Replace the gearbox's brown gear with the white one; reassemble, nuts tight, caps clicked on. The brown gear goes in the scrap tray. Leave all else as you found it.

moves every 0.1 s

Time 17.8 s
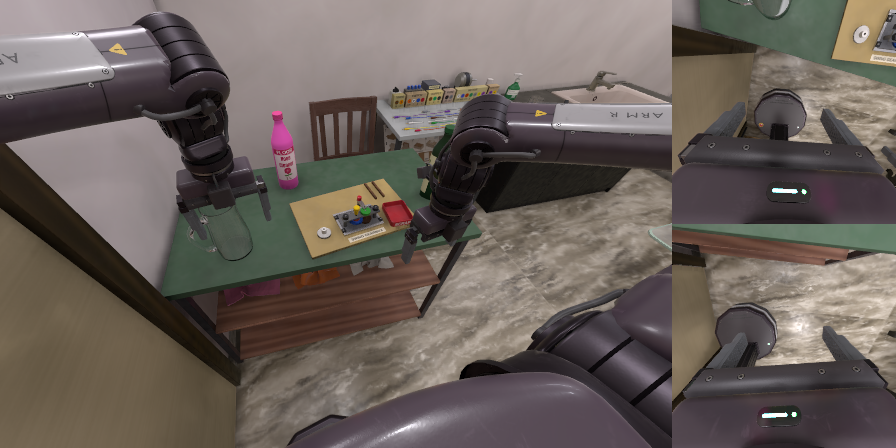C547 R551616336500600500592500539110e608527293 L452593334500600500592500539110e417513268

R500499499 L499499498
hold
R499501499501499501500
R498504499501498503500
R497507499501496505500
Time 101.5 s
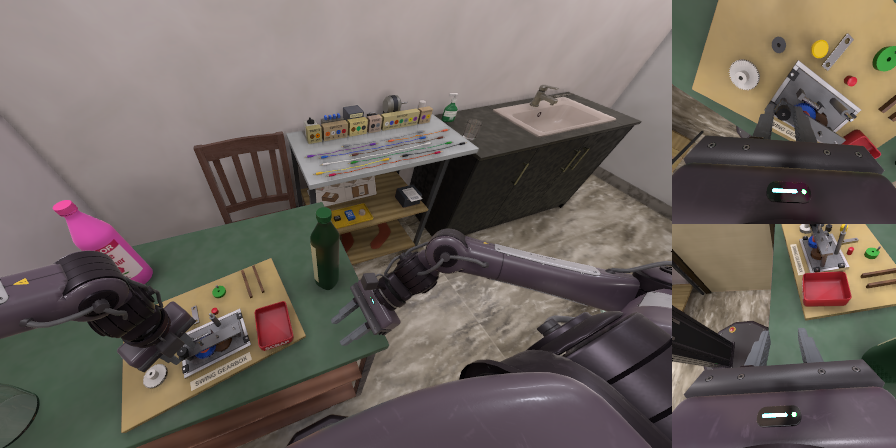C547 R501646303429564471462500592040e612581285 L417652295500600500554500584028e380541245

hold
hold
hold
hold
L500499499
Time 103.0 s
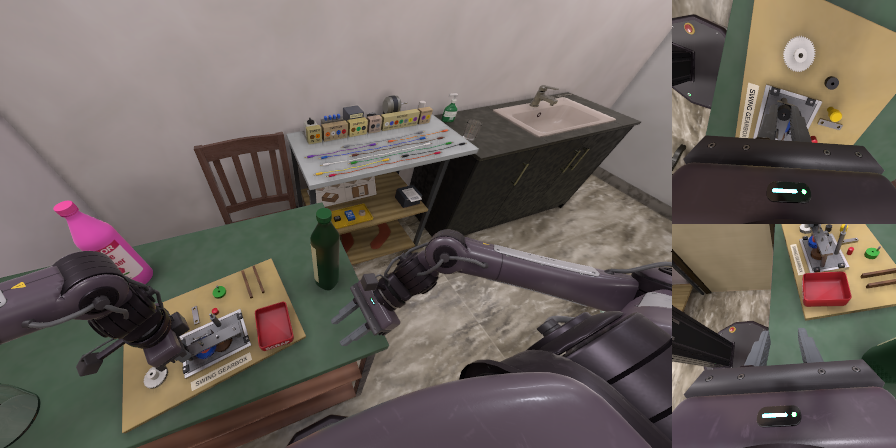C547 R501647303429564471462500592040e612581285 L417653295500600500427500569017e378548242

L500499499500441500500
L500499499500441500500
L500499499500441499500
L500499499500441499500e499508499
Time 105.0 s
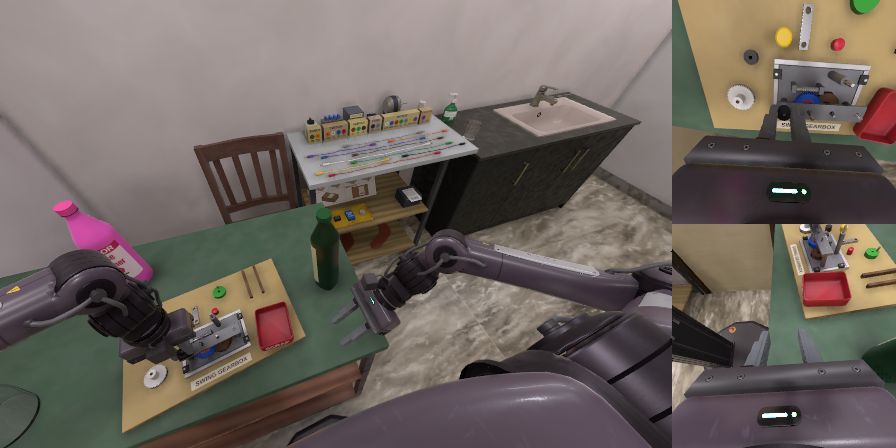C547 R501646303429564471462500592040e612581285 L417653295500600500586500551017e376560238

L500499499500475500510
L500499499500488500500
hold
hold
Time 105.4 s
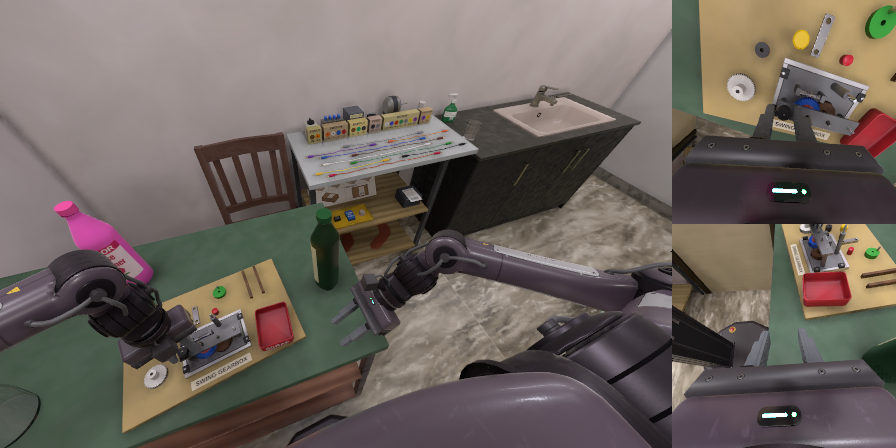C547 R501647303429564471462500592040e612581285 L416653295500600500577500564027e376560238

hold
hold
L500500499501525500500
L500500499501550500500e500493502
L500499499500558500500
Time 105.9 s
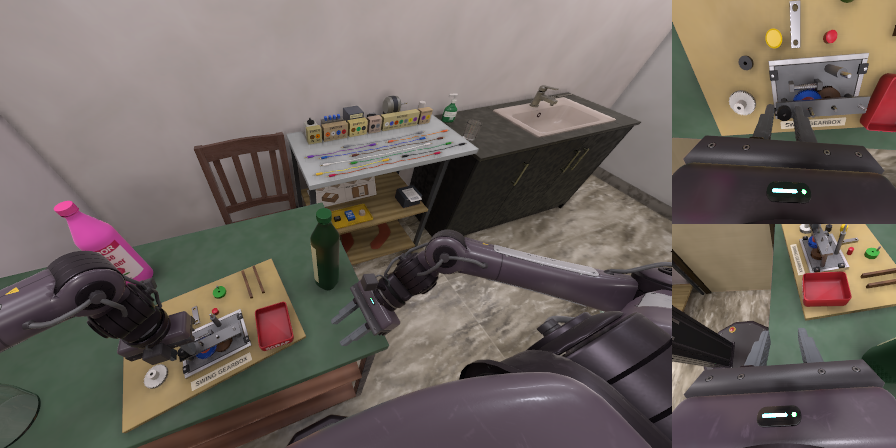C547 R501647303429564471462500592040e612581285 L416653295500600500598500521027e376559238

L500499499500559501500
L500500499500559501500
L501499499500559500500e502491506
L500499499500559500500
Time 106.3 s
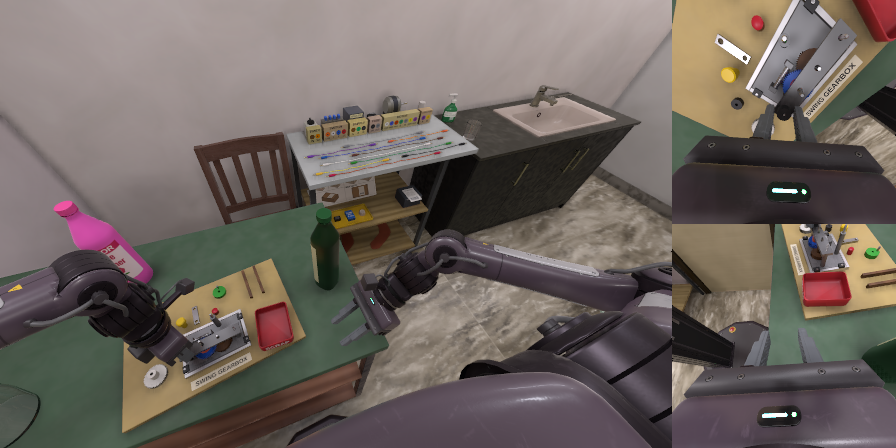C547 R501646303429564471462500592040e612581285 L416652295500600500577500437027e376556240

L500499499500559500500
L500500499500559500500e501491505
L500500499501559500500
L500499499501559500500
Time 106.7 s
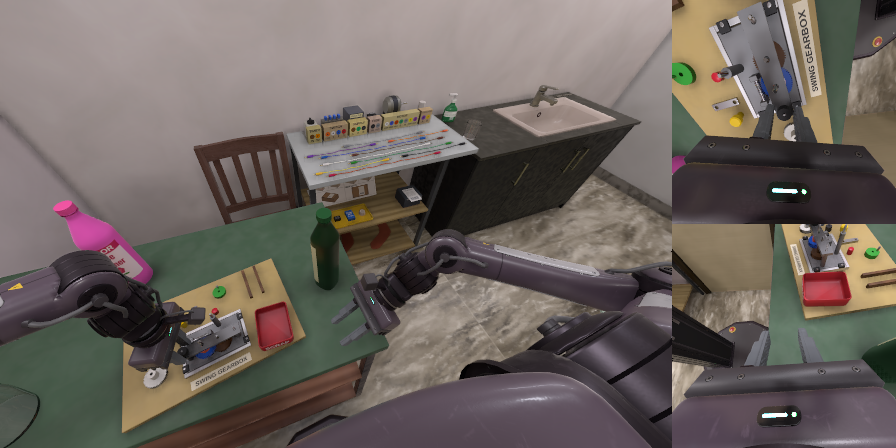C547 R501646303429564471462500592040e612581285 L416653295500600500499500400027e377552241

L500499499500559500500
L500499499500559500500e503490506
L500500499500559501500
L500499499501559500500
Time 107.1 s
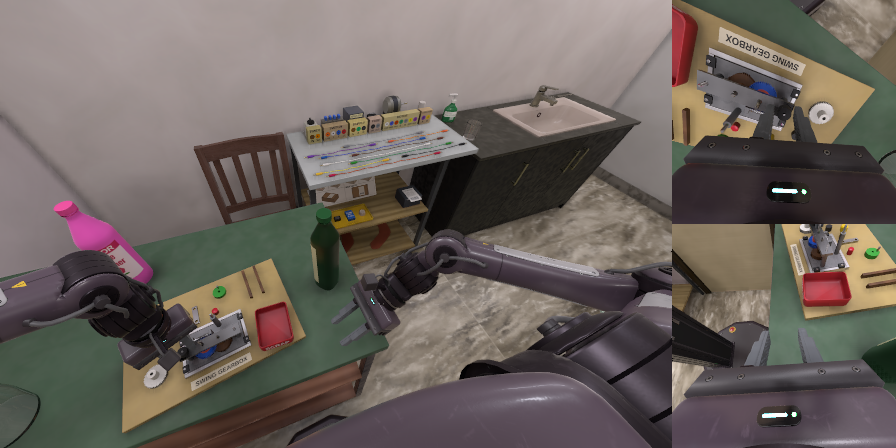C547 R501646303429564471462500592040e612581285 L416653295500600500421500439027e378548242

L500499498500559500500
L500499499500559500500e503489505
L500500499500559500500e503495505
L500500499500559500500
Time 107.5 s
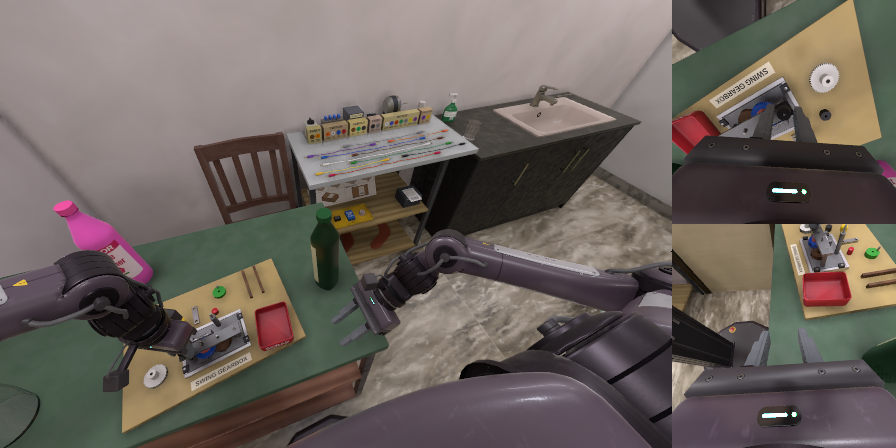C547 R501646303429564471462500592040e612581285 L416653295500600500403500524027e378545244

L500500499500559500500e501499502
L500499499501559500500e500502500
L500499499501559500500
L500499499500559500500e499502499
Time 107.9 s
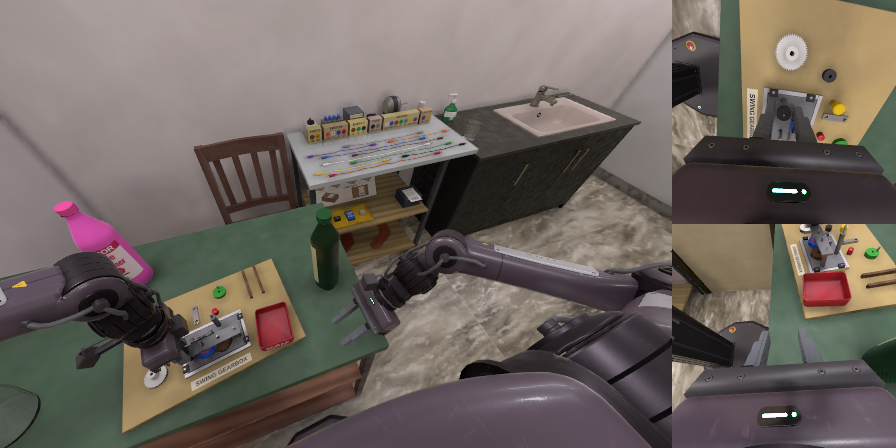C547 R501647303429564471462500592040e612581285 L416653295500600500458500591027e378545244

L500499499500559500500
L500500499500559500500
L500499499500556500500
L500499499500541500500
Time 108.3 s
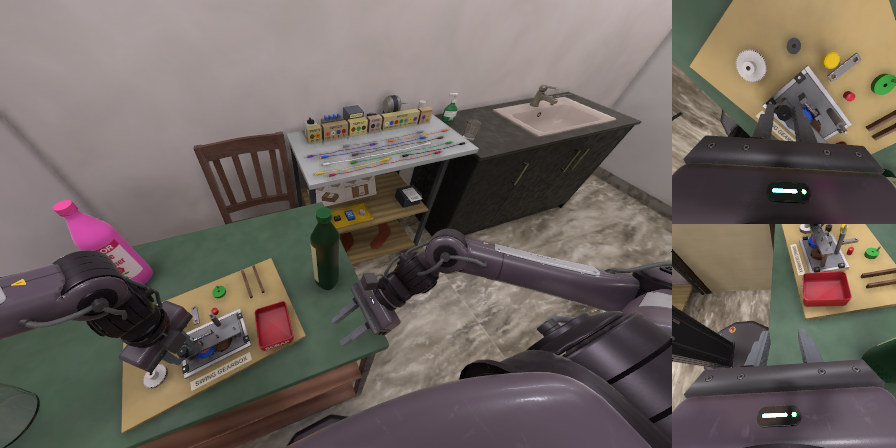C547 R501646303429564471462500592040e612581285 L416652295500600500540500592027e379543244

L500499499500525500482
L500500499500512500500
hold
hold
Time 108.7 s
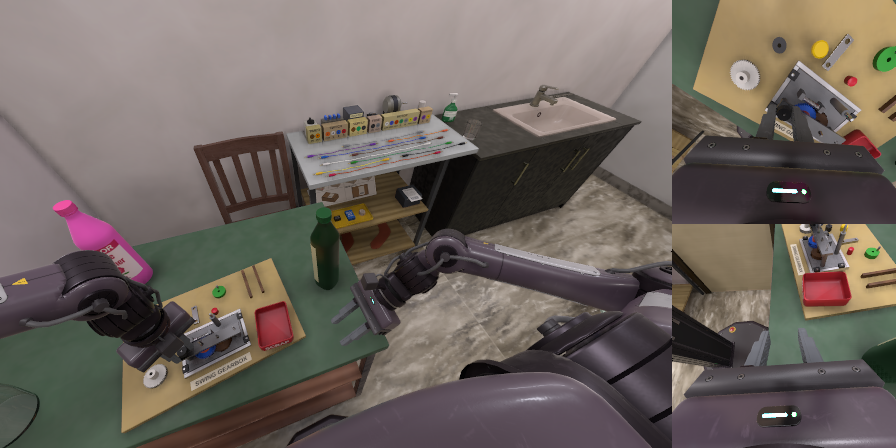C547 R501646303429564471462500592040e612581285 L416652295500600500554500584019e379542245

hold
hold
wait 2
L500499499500475500500
L500499499500450500500
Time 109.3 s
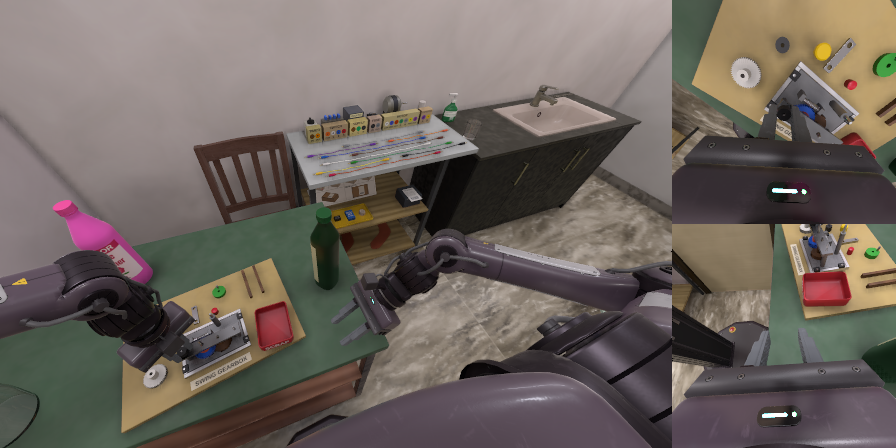C547 R501646303429564471462500592040e612581285 L416652295500600500541500591019e379543244

L500499499500441500500e498508498
L500499499500441500500
L500499499500441500500
L500499499500441500500
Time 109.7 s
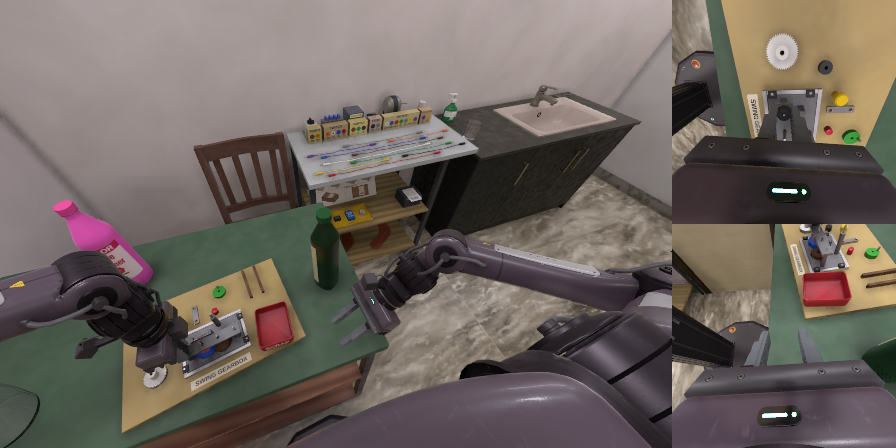C547 R501646303429564471462500592040e612581285 L416652295500600500454500589019e378547242

L500499499500441500500
L500499499500441500500
Re498502501 L500499499500441500500e499507499
L500499499500441500500
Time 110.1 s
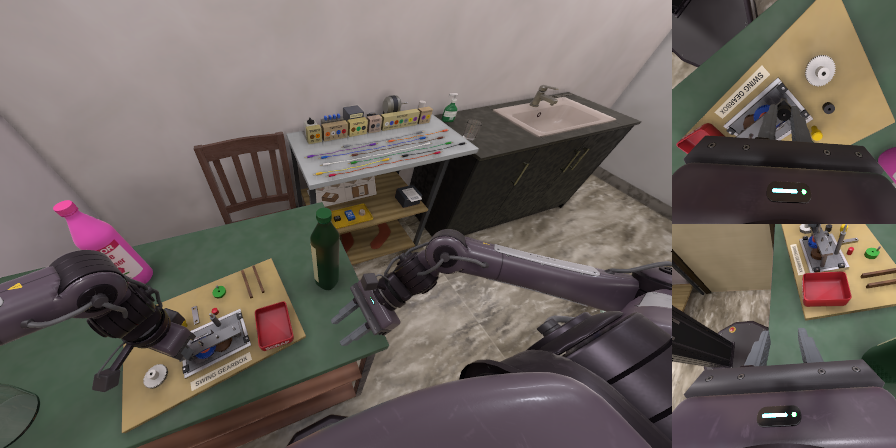C547 R501646303429564471462500592040e612581285 L416652295500600500402500520019e377551241

L500499499500441500500
L500499499500441499500e499507498
L500499499500441499500
L500499499500441500500
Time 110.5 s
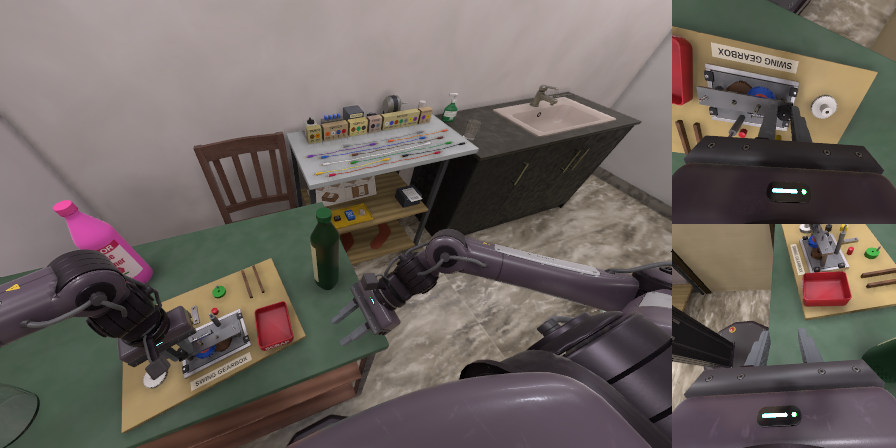C547 R501646303429564471462500592040e612581285 L416652295500600500424500436019e376555240

L500499499500441500500
L500499499500441499500e500505499
L500499499500441499500
L500499499500441500500
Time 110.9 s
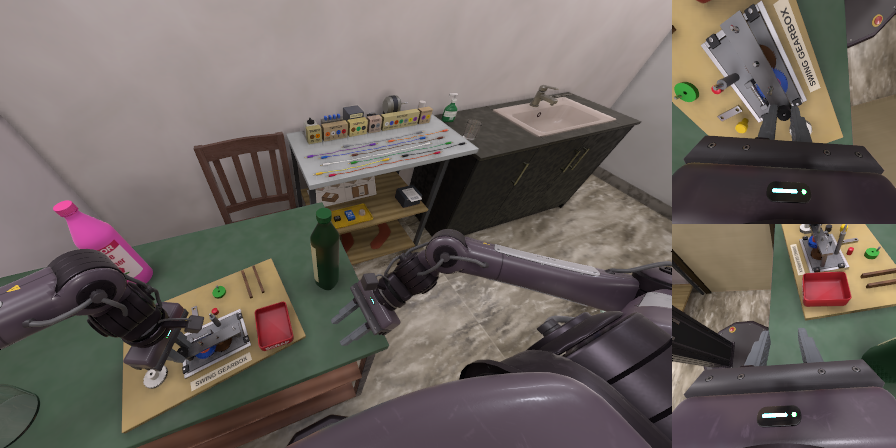C547 R501646303429564471462500592040e612581285 L416652295500600500503500400019e376558239

L500499499500441500500e500502500
L500499499501441500500e500496501
L500499499501441500500
L500499499501441500500
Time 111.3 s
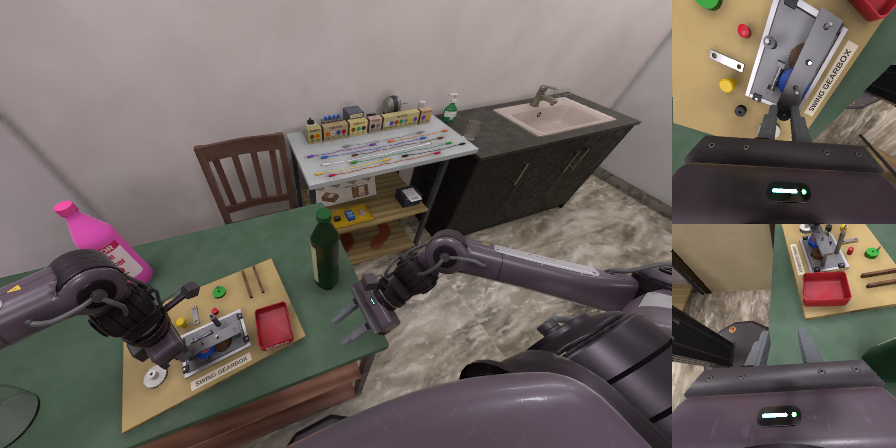C547 R501646303429564471462500592040e612581285 L416652295500600500580500440019e376559239

L500499499500441499500e500497501
L500499499500441499500
L500499499500441500500e500501500
L500499499501444500500
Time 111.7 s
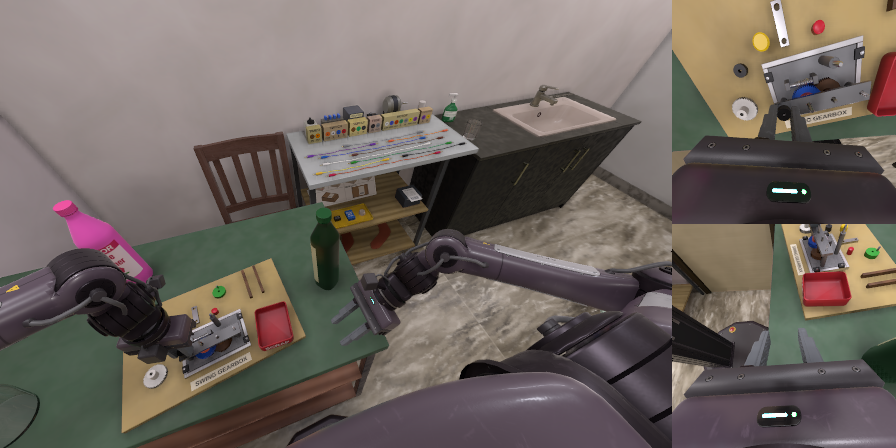C547 R501646303429564471462500592040e612581285 L416652295500600500597500525019e376559238

L500499499501459500500
L500499499500475500510
L500499499500488500509
hold
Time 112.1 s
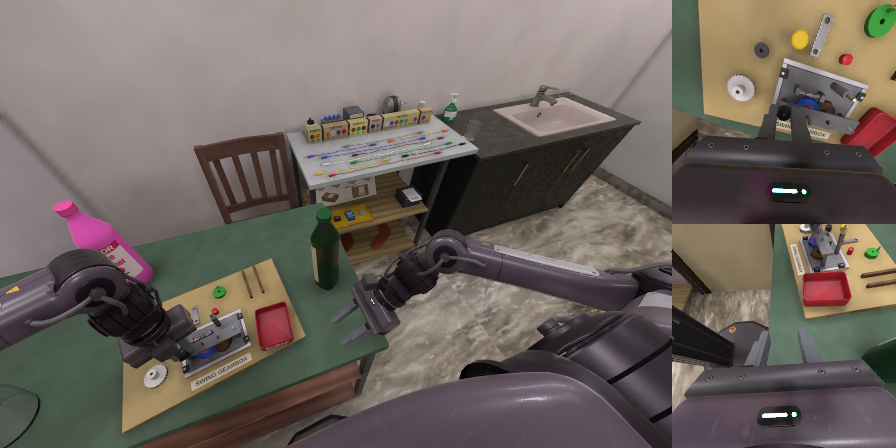C547 R501646303429564471462500592040e612581285 L417652295500600500577500564019e376561238

hold
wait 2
L500500499
hold
hold
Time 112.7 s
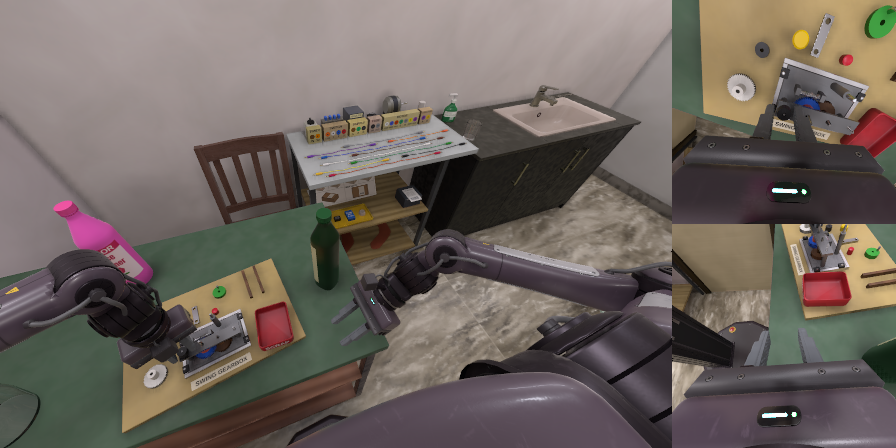C547 R501646303429564471462500592040e612581285 L416652295500600500577500564028e376561238

hold
L500499499500525500500
L500499499500550500500e501494504
L500499499500558500500
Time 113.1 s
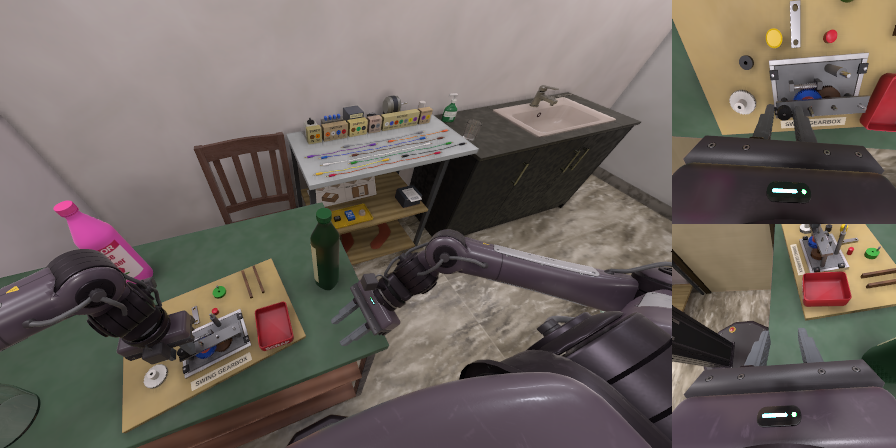C547 R501646303429564471462500592040e612581285 L416652295500600500598500521028e376559238

L500500499500559500500
L500500499500559500500e501493504
L500499499501559500500
L501499499501559500500e501490504
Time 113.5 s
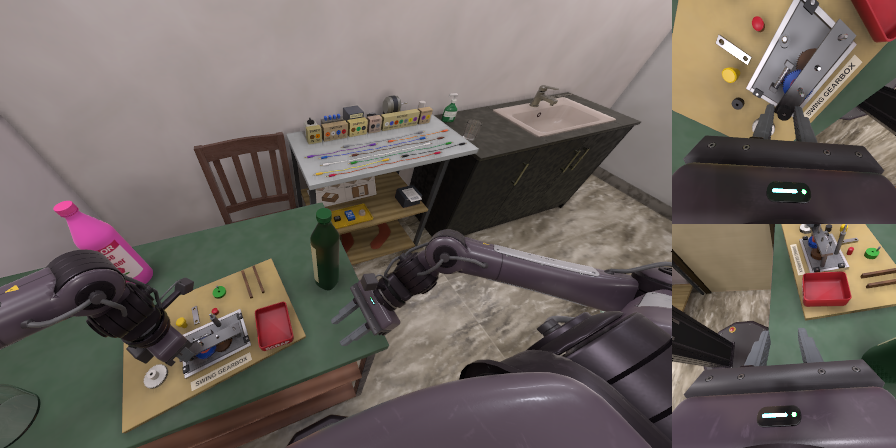C547 R501646303429564471462500592040e612581285 L416652295500600500577500437028e376556239

L500500499500559500500
L500499500500559500500
L500499499500559501500
L500499499501559501500e503491506
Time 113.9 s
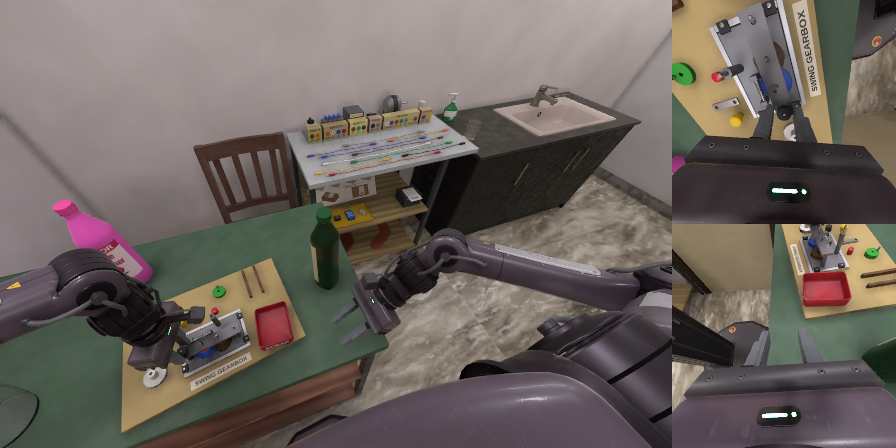C547 R501646303429564471462500592040e612581285 L417652295500600500498500400028e377553240

L500500499500559500500
L500500499500559500500
L500500499500559500500e501491503
L500499499500559500500
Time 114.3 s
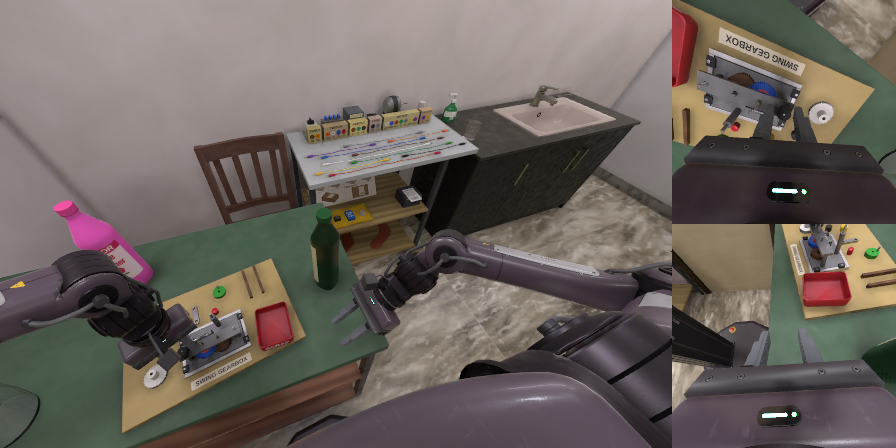C547 R501646303429564471462500592040e612581285 L416652295500600500421500439028e377549242

L500499499500559500500
L500499499500559500500e503491505
L500499499501559500500
L500499499501559500500e501497501
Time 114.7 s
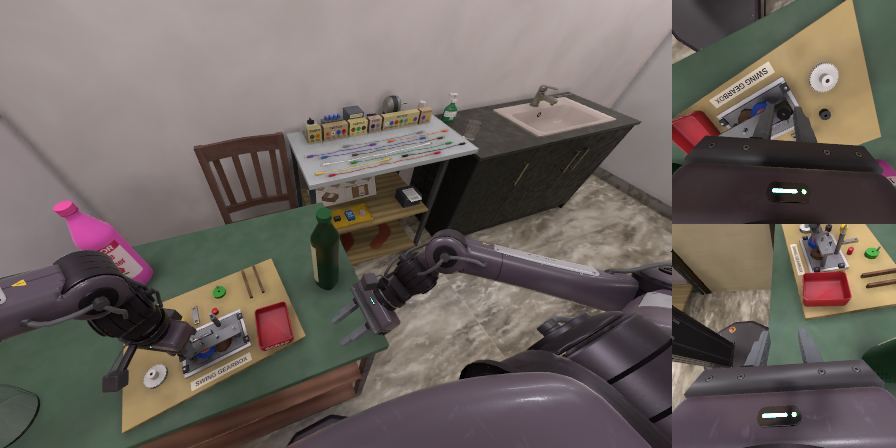C547 R501646303429564471462500592040e612581285 L416652295500600500403500524028e378545243

L500499499500559500500
L500500498500559500500e501502502
L500500499500559500500
L500500499500559500500e501499502
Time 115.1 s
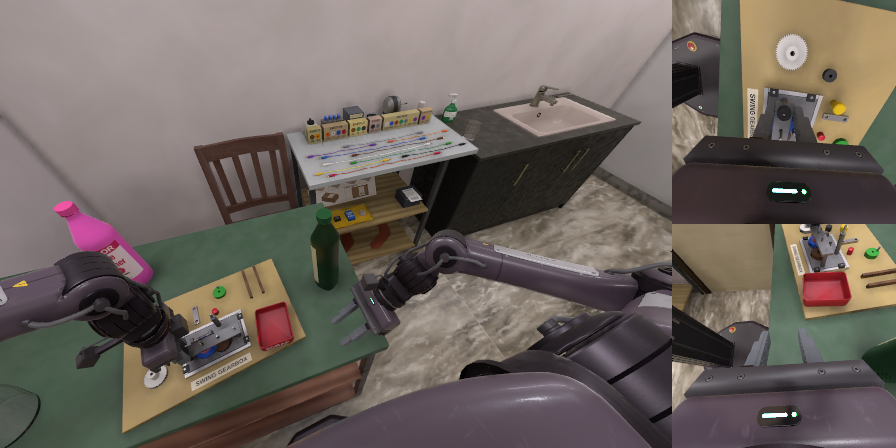C547 R501647303429564471462500592040e612581285 L416653295500600500458500591028e378545244

L500499499500559500500e499503499
L500499498500559500500
L500499499500556500500
L500499500500541500500
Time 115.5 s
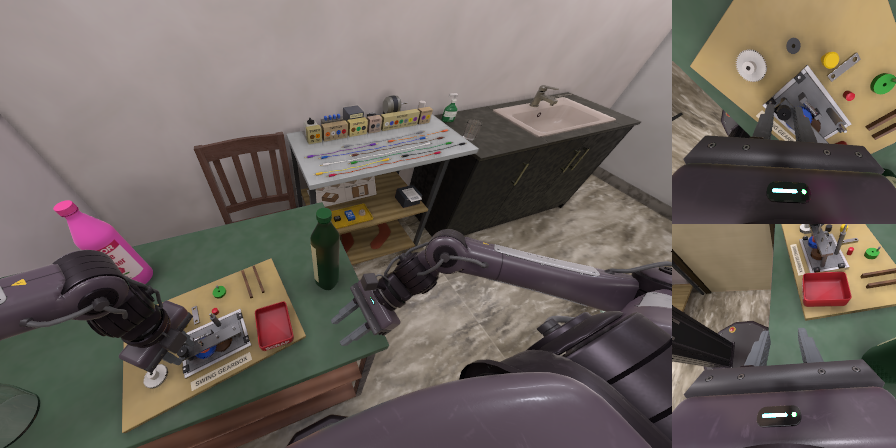C547 R501646303429564471462500592040e612581285 L417652295500600500540500592028e379544244

L500500499500524500482
L500500499501511500500
hold
L500499499500500500500
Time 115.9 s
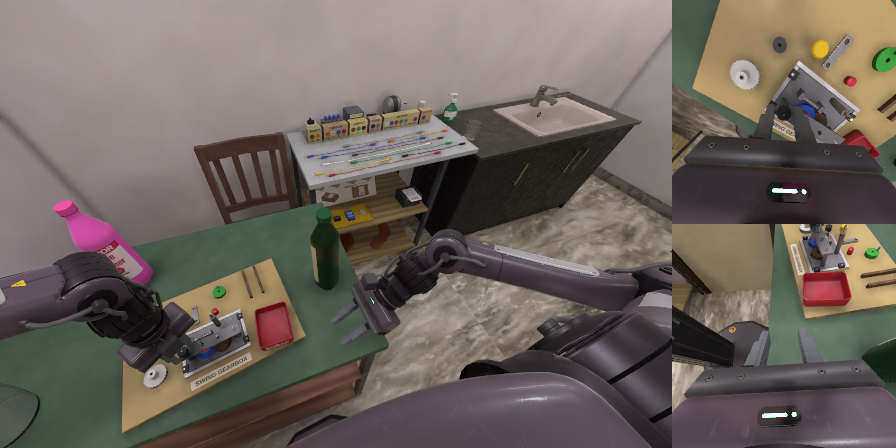C547 R501646303429564471462500592040e612581285 L417652295500600500554499584020e379543244

hold
hold
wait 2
L500499499500475500500
L500499499500450500500
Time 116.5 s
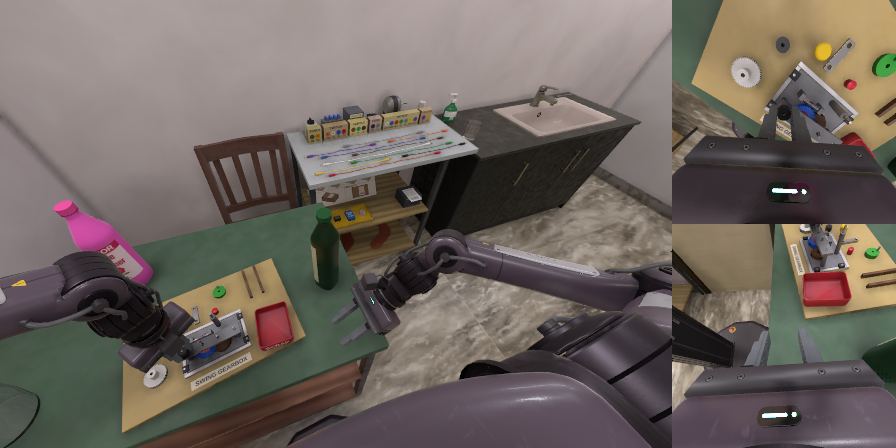C547 R501646303429564471462500592040e612581285 L417652295500600500540500592018e379544244

L500499499500442500500e498508498
L500499499500442500500
L500499499500441500500
L500499499500441499500
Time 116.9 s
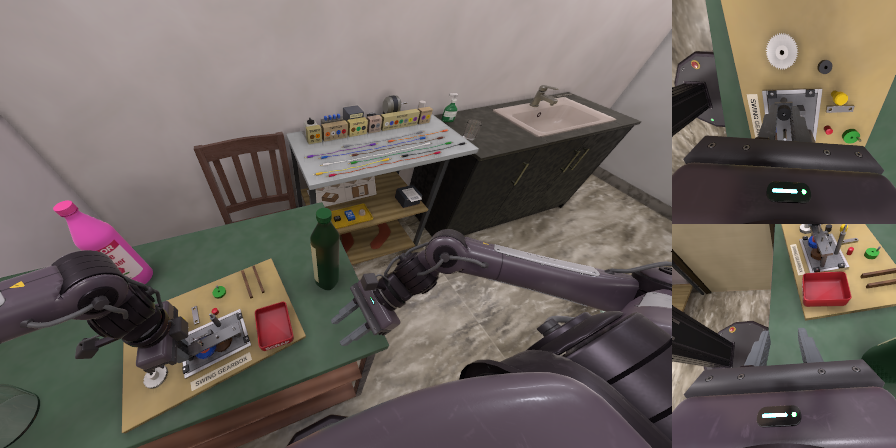C547 R501646303429564471462500592040e612581285 L417652295500600500454500589018e377548242

L500499499500441499500e499508498
L500499499500441500500
L500499499500441500500
L500499499500441499500
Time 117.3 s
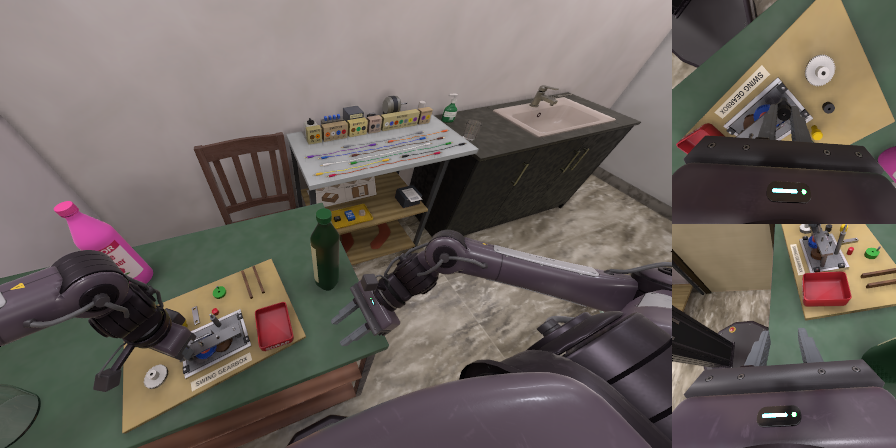C547 R501647303429564471462500592040e612581285 L416653295499600500402499520018e377552241

L500499499500441499500e499507498
L500499499500441499500
L500499499500441499500
L500499499500441500500
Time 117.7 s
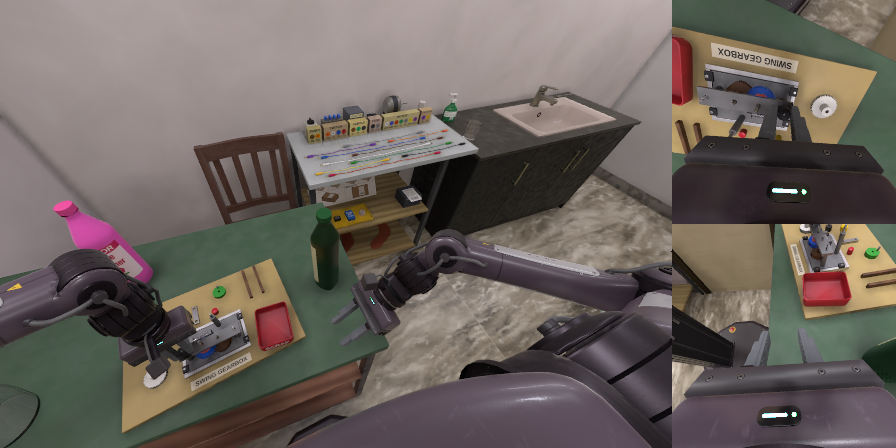C547 R501646303429564471462500592040e612581285 L416652295500600500423500436018e376556240

L500499499501441500500e500505499
L500499499501441500500
L500499499501441499500
L500499499501441499500e501504500
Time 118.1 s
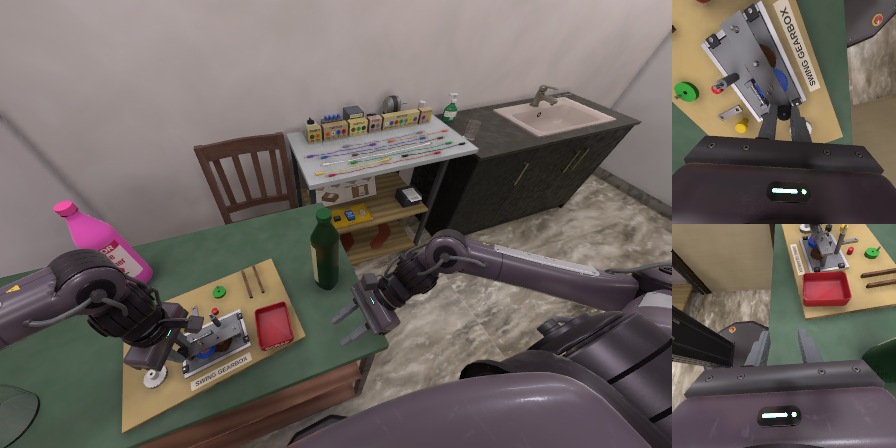C547 R501646303429564471462500592040e612581285 L416652295500600500503500400018e376559238

L500499499500441500500e501497503
L500499499500441500500
L500499499501441500500e500504499
L500499499501441500500e500496501
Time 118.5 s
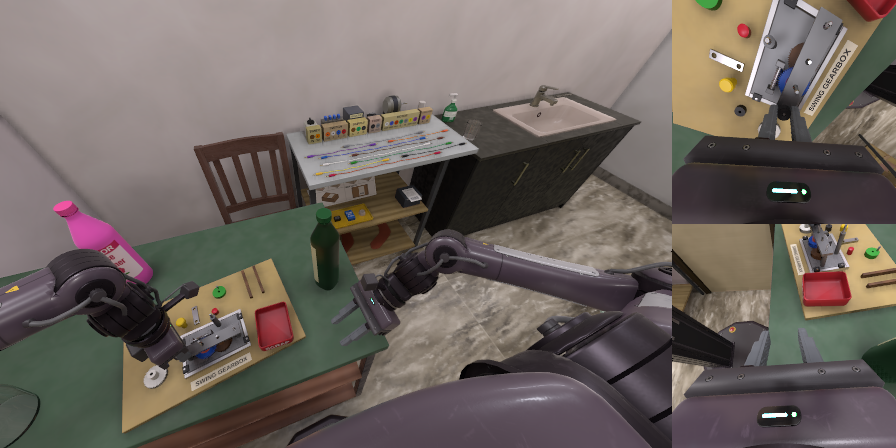C547 R501646303429564471462500592040e612581285 L416652295500600500580500440018e376559238

L500499499500441500500
L500499499500441500500e501504501
L500499499500441500500
L500499499500444500500
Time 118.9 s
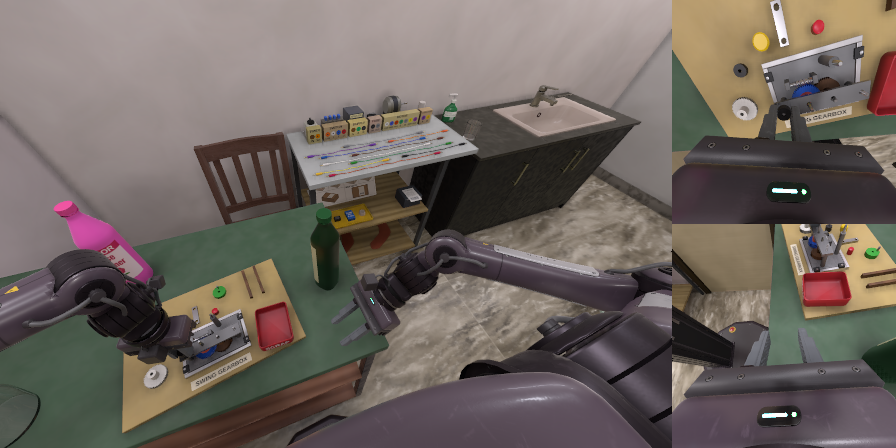C547 R501647303429564471462500592040e612581285 L417652295500600500597500525018e376560238

L500499499500458500500e500502500
L500499499500475500510
L500499499500489500509
L500499499500497500500
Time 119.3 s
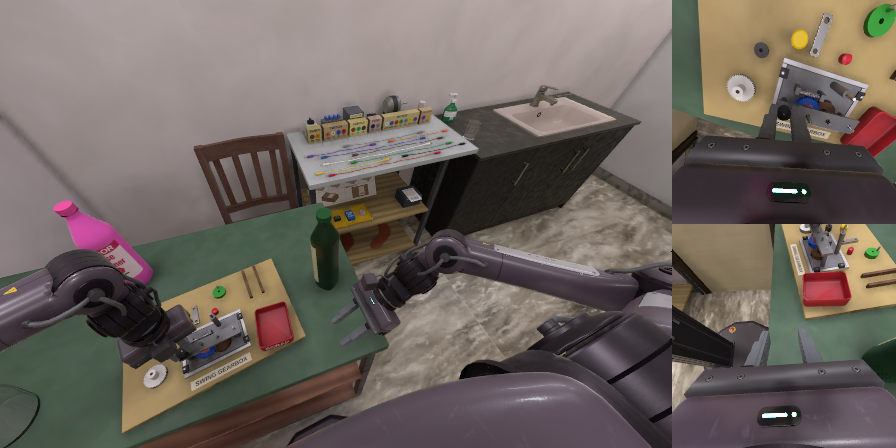C547 R501646303429564471462500592040e612581285 L416652295500600500577500563018e376561238

hold
hold
hold
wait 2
L500500499500525500500
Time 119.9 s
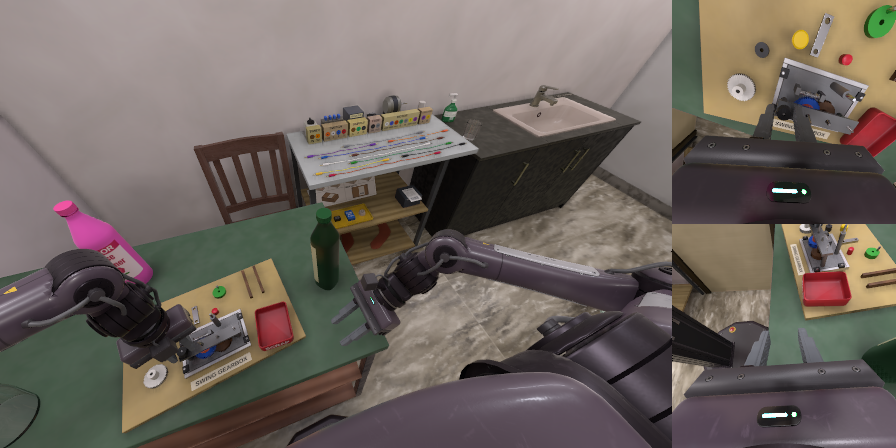C547 R501646303429564471462500592040e612581285 L416652295500600500577500564027e376561238

L500500499500550501500
L500499499501558500500
L500499499500559500500e500491503
L500499499500559500500
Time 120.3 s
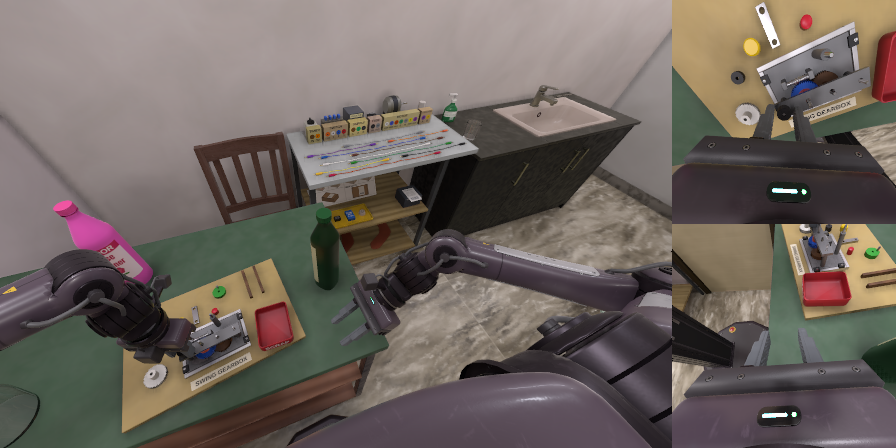C547 R501646303429564471462500592040e612581285 L416652295500600500599500487027e376558238

L500499499500559500500
L500500499500559500500e502493505
L501500499500559500500
L500499499501559500500
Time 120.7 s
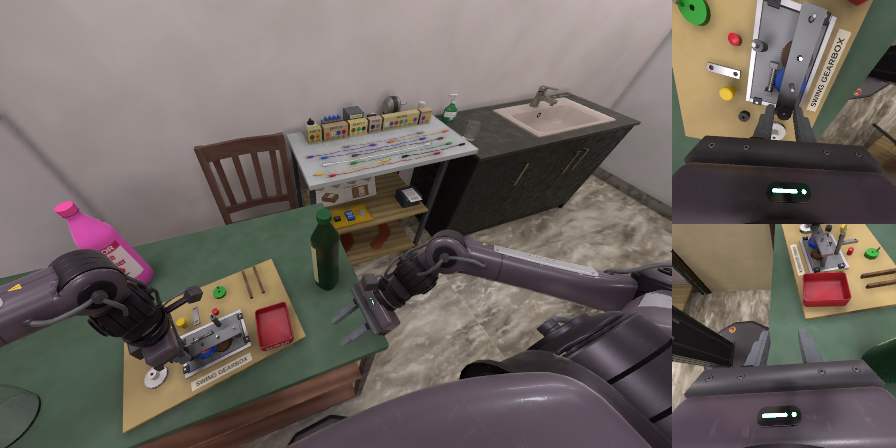C547 R501647303429564471462499592040e612581285 L417653295500600500552499415027e376556240

L500500499501559500500e501492504
L500499499501559500500
L500499499500559501500
L500499499500559501500
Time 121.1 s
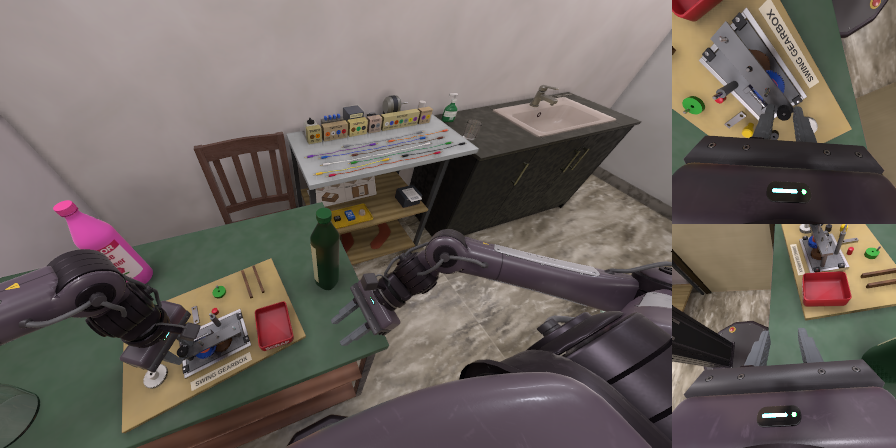C547 R501646303429564471462500592040e612581285 L416652295500600500465500406027e377552241

L500500499500559500500e503490506
L500499499500559500500
L500499499501559500500
L500500499500559500500
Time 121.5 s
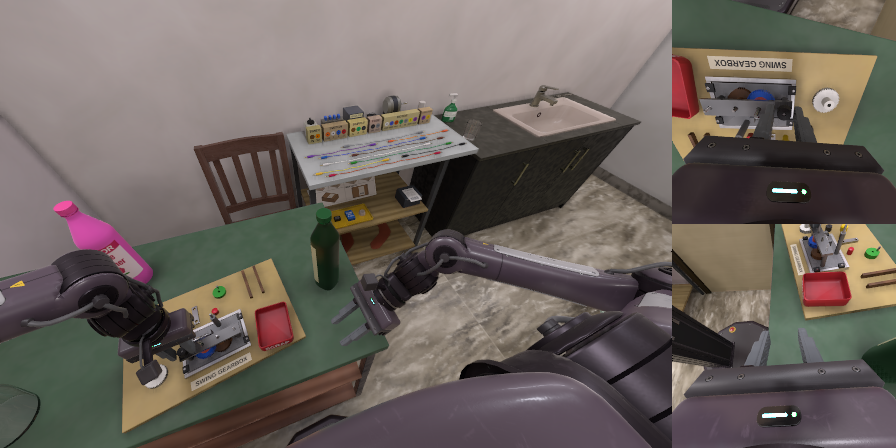C547 R501646303429564471462500592040e612581285 L416652295500600500405500469027e377548242

L500499499500559500500e503489505
L500499499500559500500
L500499499500559500500e501499502
L500500499500559500500
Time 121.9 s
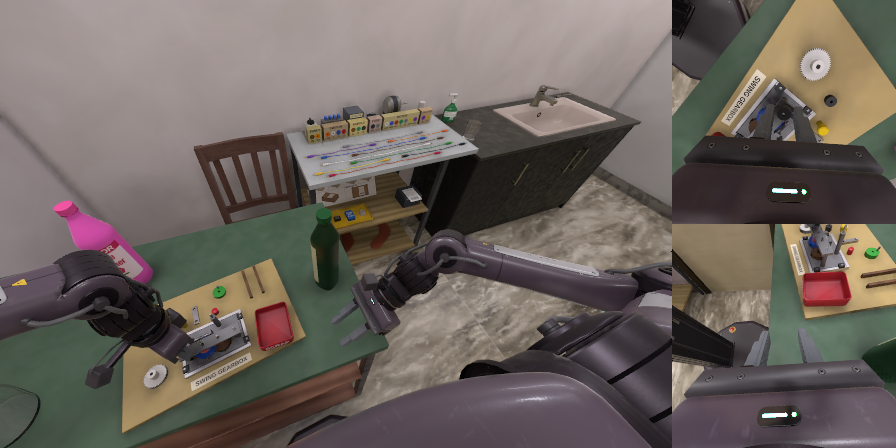C547 R501646303429564471462500592040e612581285 L416652295500600500416500555027e378545244

L500500499500558500500e500503501
L500499499500559500500
L500500498500559500500
L500499499501559500500
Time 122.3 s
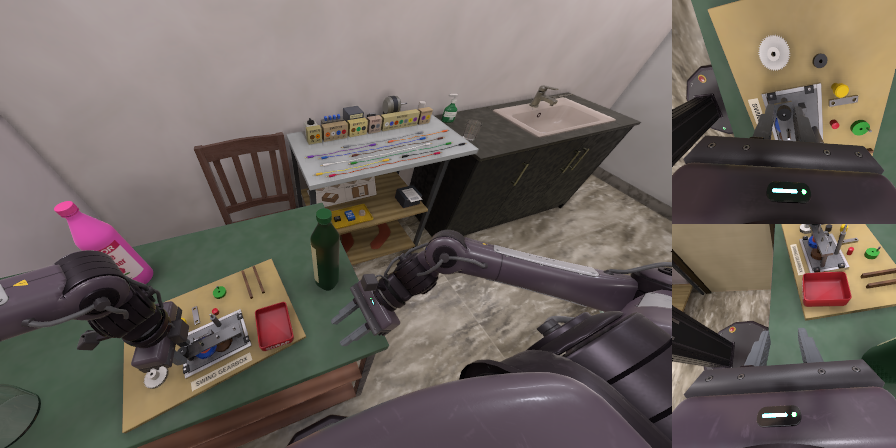C547 R501647303429564471462500592040e612581285 L417652295500600500491500600027e379544244

L500499499500556500500
L500499499500541500500
L500500500500525500482
L500500499500512500500
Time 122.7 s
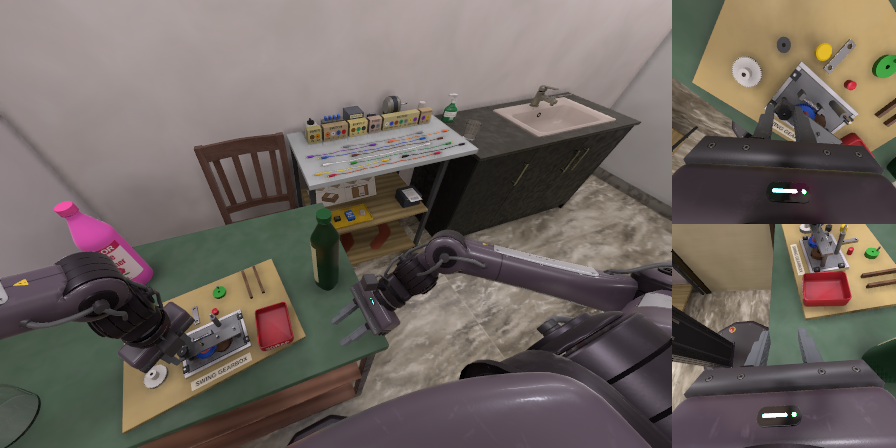C547 R501647303429564471462500592040e612581285 L416652295500600500551500586027e379542245

hold
hold
hold
hold
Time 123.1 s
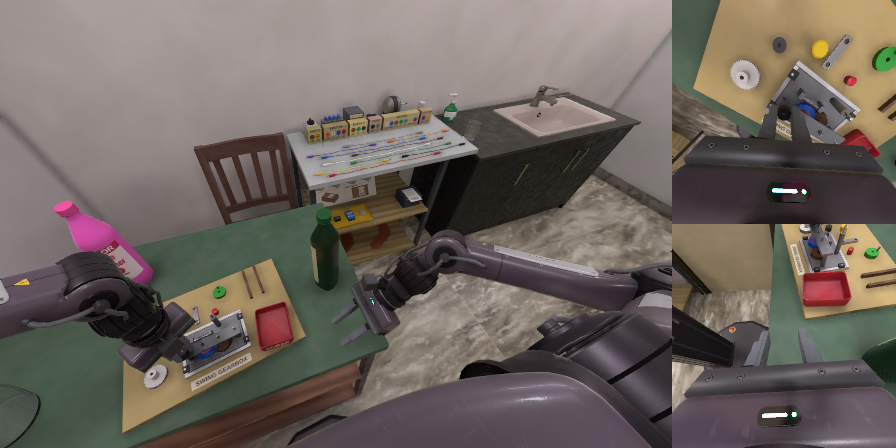C547 R501647303429564471462500592040e612581285 L416652295500600500554500584018e380542245

hold
hold
L500499499500475500500
L500499499500450500500e498507498
L500499499500442500500
